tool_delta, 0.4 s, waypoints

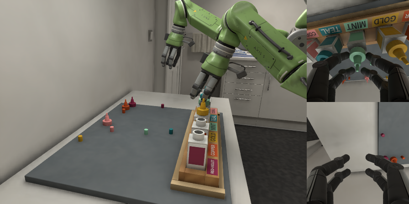R 78 149 1061, -21 97 14, -40 4 -91, 33, tips 18 -24 146, 18 24 146, -18 24 147, -18 -25 147. L 153 201 681, -32 93 16, -45 0 -89, 32, tips 18 23 147, 18 -25 147, -18 -14 144, -18 15 144. Base. Camera 355, 0 31 95, 100 -2 0

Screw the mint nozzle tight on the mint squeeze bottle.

R500500500500500500499t500500500i500500500m500500500r500500500 L502502500494504483511t500505500i500495500m500487502r500512502 B500500500
